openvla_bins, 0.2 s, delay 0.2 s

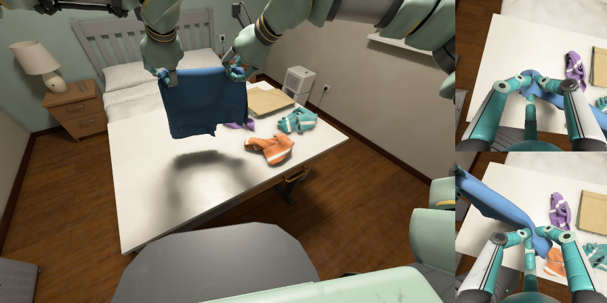R 12 -235 503, -46 17 87, 88 -1 47, 2, tips 0 -6 145, 12 9 145, -6 1 143. L -183 -219 489, -31 16 94, 40 -87 28, 6, tips 0 13 144, 6 -2 145, -11 -8 143. Base. Head -8 48. Camera 1409, 0 -67 -75

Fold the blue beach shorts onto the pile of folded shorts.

128 128 128 129 127 128 45 128 128 128 128 128 128 128 128 128 128 128 128 130 128 126 36 128 128 128 128 128 128 128 128 128 128 128 128 128 128
